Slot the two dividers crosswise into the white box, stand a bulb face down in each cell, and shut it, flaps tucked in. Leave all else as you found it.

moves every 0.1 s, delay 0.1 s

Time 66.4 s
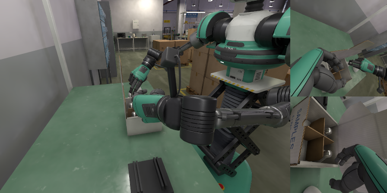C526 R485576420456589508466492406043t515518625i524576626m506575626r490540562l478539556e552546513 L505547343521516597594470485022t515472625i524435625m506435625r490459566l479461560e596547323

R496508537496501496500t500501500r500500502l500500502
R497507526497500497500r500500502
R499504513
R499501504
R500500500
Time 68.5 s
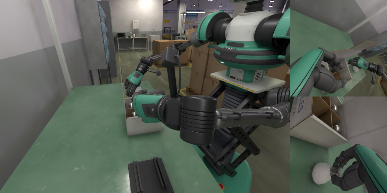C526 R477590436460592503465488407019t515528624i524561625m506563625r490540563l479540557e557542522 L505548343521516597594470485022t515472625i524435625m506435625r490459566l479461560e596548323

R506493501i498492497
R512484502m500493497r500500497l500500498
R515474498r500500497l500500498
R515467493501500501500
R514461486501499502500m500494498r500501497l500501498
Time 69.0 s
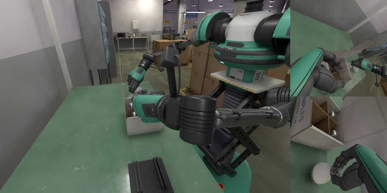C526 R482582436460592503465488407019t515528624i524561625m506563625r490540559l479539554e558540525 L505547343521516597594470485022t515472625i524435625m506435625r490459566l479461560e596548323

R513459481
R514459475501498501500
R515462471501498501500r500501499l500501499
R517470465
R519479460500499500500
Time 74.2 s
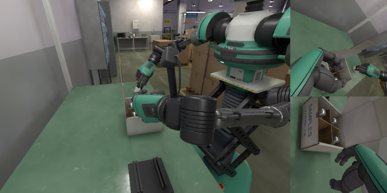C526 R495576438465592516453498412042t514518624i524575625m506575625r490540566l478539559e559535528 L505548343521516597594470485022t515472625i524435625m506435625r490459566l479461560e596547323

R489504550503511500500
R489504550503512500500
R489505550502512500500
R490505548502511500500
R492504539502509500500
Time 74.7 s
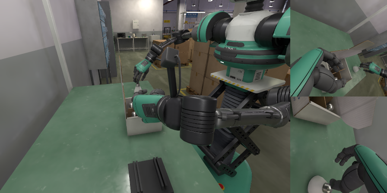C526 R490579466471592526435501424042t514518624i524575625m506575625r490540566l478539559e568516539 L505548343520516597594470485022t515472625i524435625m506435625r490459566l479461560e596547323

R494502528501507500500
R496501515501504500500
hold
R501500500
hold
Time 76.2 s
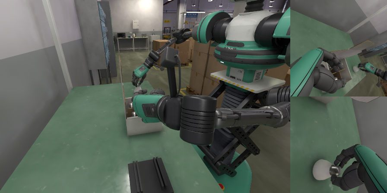C526 R486590477474591531427503431023t515527624i524566625m506566625r490540566l478539559e569517540 L505548343521516597594470485022t515472625i524435625m506435625r490459566l479461560e596547323

Rt500501500i499500500m501500500
Rt501506498i499498499m500499499
Rt501512496i499496498m500496498r500500497l501500498
R500499500t501515495i499494498m499494497
R501490499r500500497l501500497
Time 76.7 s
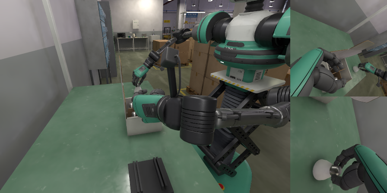C526 R486590477474591531427503431021t515529624i523565625m506564625r490540565l479540559e569517540 L505548343521516597594470485022t515472625i524435625m506435625r490459566l479461560e596547323

R501481495t501512497i499493499m500494498r500500497
R503479485500497501500l501500498
R505480474501495501500r500500497l500500498
R508480464501493500500
R510477456501492501500r500501497l500500498e487523489
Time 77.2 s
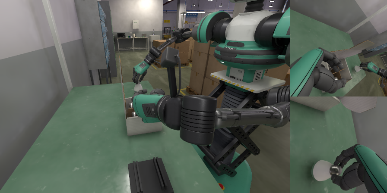C526 R488582471472591531430502429020t515530624i523565626m506564625r490540561l479540555e568517539 L505547343521516597594470485022t515472625i524435625m506435625r490459566l479461560e596547323

R510476454501491501500
R510474453501491501500r500501498l500501498
R511475453500491501500
R511475454500491501500
R511476454500491500500r500501499l500501498
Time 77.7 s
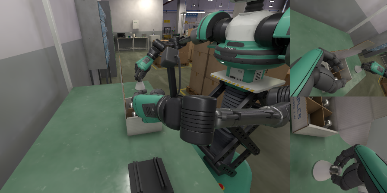C526 R493569446466590527442503418020t515530624i523565626m506564625r490541557l478540553e559531530 L505548343521516597594470485022t515472625i524435625m506435625r490459566l479461560e596547323

R510477452500491500500
R511481451499490500500
R511486450499489499500i500493498r499501499
R511495452499489499500
R511503456499490498500
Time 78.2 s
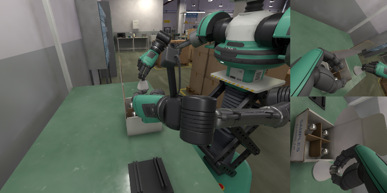C526 R498559420461590520458503409020t515530624i524564626m506564625r490542556l478541551e546541510 L505548343521516597594470485022t515472625i524435625m506435625r490459566l479461560e596547323

R508508467499492498500
R505509478499494499500
R503506490
R502502497499499499500
hold
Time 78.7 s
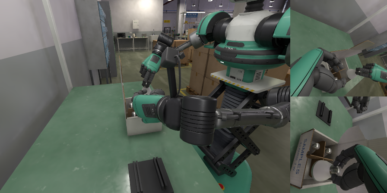C526 R502562404461591515471503404019t515530624i524564625m506564625r490542556l478541551e542545498 L505548343521516597594470485022t515472625i524435625m506435625r490459566l479461560e596547323

hold
R498506505498500499500
R496514508
R497520507498501499500
R499524503
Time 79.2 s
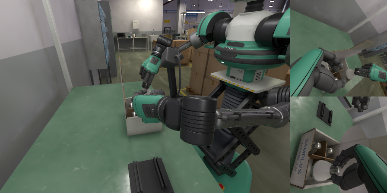C526 R501565405463592513471501404019t515530624i524564625m506564625r490542556l478541551e544546501 L505548343521516597594470485022t515472625i524435625m506435625r490459566l479461560e596547323

R500529500500500500500
R501534499
R501535500
R501532500
R500525500
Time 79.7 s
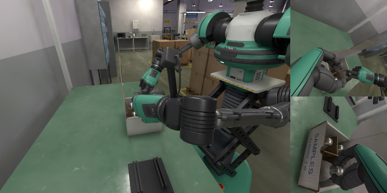C526 R501581406464592512470501404019t515530624i524564625m506564625r490542556l478541551e548551503 L505548343521516597594470485022t515472625i524435625m506435625r490459566l479461560e596547323

R500517500
R501508500
R501502500
hold
hold
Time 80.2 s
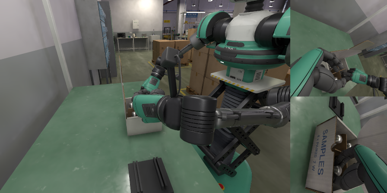C526 R501589406463592512470501404019t515529624i524564625m506564625r490542556l478541551e551553503 L505548343521516597594470485022t515472625i524435625m506435625r490459566l479461560e596547323

R500499500t501506499i499497499m500497499
R500498500t501500500i500499500m500499500
Rt500499500i500501500m500501500
R500495500t500499500i500502500m500502500
R500486500t500499500i500503500m500503500
R500477500t500498500i500503500m500503500
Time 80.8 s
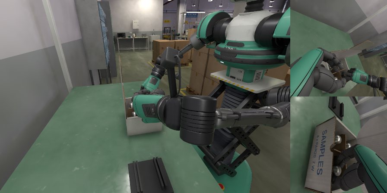C526 R501588406463592512471501404023t515527624i524566625m506566625r490542556l478541551e550553503 L505548343521516597594470485022t515472625i524435625m506435625r490459566l479461560e596547323

R501475500500501499500t500492500i500509500m500508500r500500503l500499503
R502478501500502498500t500486500i500513500m500513500r500499504
R504486501500505495500t500485500i500515500m500515500r500498508l501498506e494495497
R506492501500508493500t500489500m500511500l501499503
R509495501499510491500
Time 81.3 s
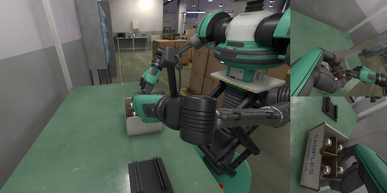C526 R502577406469594514465502406053t515513624i524581626m506581625r490540562l478540555e547550502 L505548343521516597594470485022t515472625i524435625m506435625r490459566l479461560e596547323

R511496502499512490500r500500502l500500502
R511496502500513489500i499500500r500500502
R511496502500513488500
R510495502500513489500l501500502
R510495503499513489500
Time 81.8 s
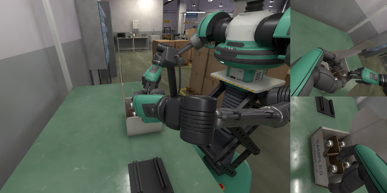C526 R509575407491598517447510416060t515509624i523584626m506584625r490540566l478539558e546551498 L505548343521516597594470485022t515472625i524435625m506435625r490459566l479461560e596547323

R511496502499512489500
R510497503500511489500
R508497502500510491500
R506498501500507494500
R503499501
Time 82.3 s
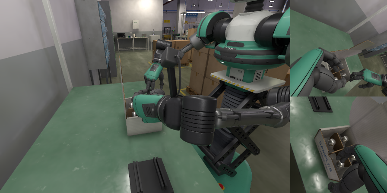C526 R514574408513598515433520428060t515509624i523584626m506584625r490540566l479539559e546552495 L505548343521516597594470485022t515472625i524435625m506435625r490459566l479461560e596547323

R501499501500501499500
R501499500
hold
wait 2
Rt504502501i501504500m500501500
Rt530519499i501519497m500512502r500500505l500500501
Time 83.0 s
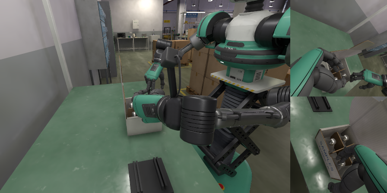C526 R515573408515598515432521430060t515509624i523584626m506584625r490540566l479539559e546553495 L505548343521516597594470485022t515472625i524435625m506435625r490459566l479461560e596547323

Rt551542486i502535491m499536498r499509535l500499513
Rt550564468i502545480m499550490r495552554l492520540
Rt519571455i502539476m498548481r493596530l481562538
Rt489558461i501523482m498533480r494589501l480582510
Rt487530477i500510490m499517486l485560489
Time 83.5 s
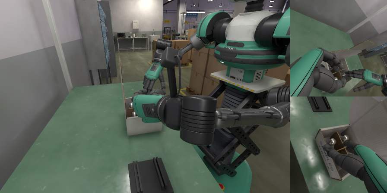C526 R515573408515598515432521430042t573582589i526637604m505641613r484610619l466577605e546553495 L505548343521516597594470485022t515472625i524435625m506435625r490459566l479461560e596547323

Rt487513492i500504495m500508492r500514490l497524486
Rt493503500r500509491l501508492
Rt495502500 Lt505498500i501495501m500499500
Lt528486497i502478501m500488503r500501504l500500501
Rt500501500 Lt547467484i503446491m500455503r498491534l500500514
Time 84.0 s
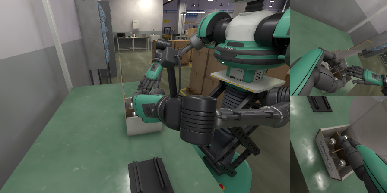C526 R515573408514598515432521430029t556604574i527643597m505653602r483644598l460622586e546553495 L505548343521516597594470485023t518471625i524432626m506434625r490459566l479461560e596547323

Lt545451468i502436477m499436493r494449553l493478540
Rt500500501 Lt520443457i500451476m498432476r493405531l483435537
Rt500500501 Lt495454463i500476483m498458478r495411501l481423513
Rt501500500 Lt491474478i500492492m499481486l485442489
Rt499501500 Li500496495m500491491r500484489l497477487
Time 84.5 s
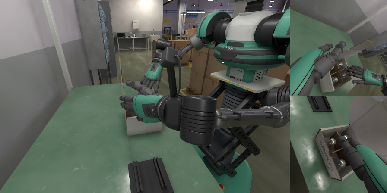C526 R515573408514598515432521430030t556604575i527643597m505653602r483645598l460623585e546553495 L505548343521516597594470485030t563402578i526361603m504353608r483368609l461394599e596547323

Lt494497499i500496495r499492493l501492493
R500505501t501500500 L497502505t495498500i500496496r499494494l501494494
R499515501t500499500 L491507513m500499499
R498522501t499500500 L486510519t499499500r500498498
R498523501t499500500 L486511520r500499499
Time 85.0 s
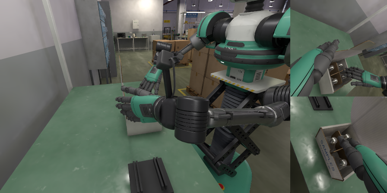C526 R515578408515598515432521430030t558603574i527643597m505653602r483645598l460623585e547553495 L503550347521516597594470485030t556396574i527356597m505346602r482356598l460377585e595548325

R499521501t498501500 L495509517
R500517500t501500500 L511505511t501500500
R502511500t498501500 L525501509500498501500t501500500
R502506500t501500500 L533500509500497501500
Rt499500500 L534500515501496500500t501500500
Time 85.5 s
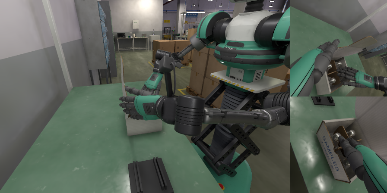C526 R514586408514598514432520429031t556604574i527643597m505656599r483645598l460623585e550556497 L507553354519517597595470487030t557396574i527356597m505346602r482355597l460377585e599554327

Rm500497504 L531500522501496499500t499500500
L525500529500495500500
Rm500496505 L518500534500493500500t497499500r501503503
Rm500495506 L511499538501492500500t498499500r501503504
Rm500494507 L503499540501491500500t498499500i500499499r501503503
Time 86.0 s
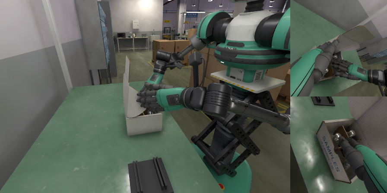C526 R514586408513598514432519429031t555604574i527643597m504656599r483645598l460623585e550556498 L520553368507517598595470498031t556396574i526356596m504345600r482355597l460377585e619565327

L495500540501491500500t501500500r500500501
Rm500494507 L488500539500491500500t501500500i501500499r500499499
Rm500494507 L482499535500490500500i501501501m501503503
Rm500493508 L476499531500490500500t501501500i500502502m501503504r500499498
L472500525500491500500i500499498m501504504r500498497
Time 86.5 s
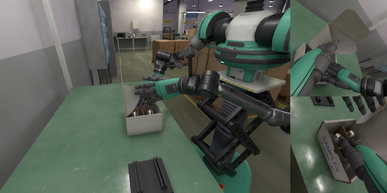C526 R514586408513598513432518429030t555604574i527643597m504655600r483645598l460623585e551556498 L514553387488516598594470517030t556396574i527357598m504345600r483357600l460377585e622570333

L471500517500493500500t499500500i500499498m501504504
Rm501493508 L474500510500495500500t499500500
L480500504
L486500501m500501502r500497497
L492500500m500501501
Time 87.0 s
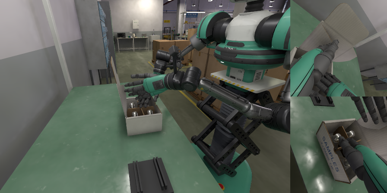C526 R514586408512598513432518429030t555604574i527643597m504654601r483645598l460623585e551556498 L501553394479516596592470526027t555396574i527359601m504349604r483357601l460377585e613571340

Rm501492508 L496500500m500499500r500497496
Lm501498498r499498497
Rm501493507 Lr500500499
Rm501493507 Lm501500499r500501501
Lm501498498r500501501
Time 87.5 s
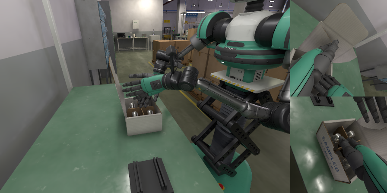C526 R514586408512598513432518429030t555604574i527643597m504654601r483645598l460623585e551556498 L500553394479516596592470525027t555396574i527359601m504349605r482355597l460377585e611570341

L500500499500499501500m501497496
L505498501m501496495
L514496505500500500500m500497496
L525493509m500497497
Rm501493508 L534491512
